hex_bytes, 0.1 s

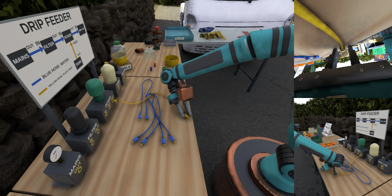R 185 512 475, 32 57 -76, 92 0 39, 30. Camera 1308, -2 64 77, 100 4 0

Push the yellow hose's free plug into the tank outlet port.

7F97FB7FC800800800FFF
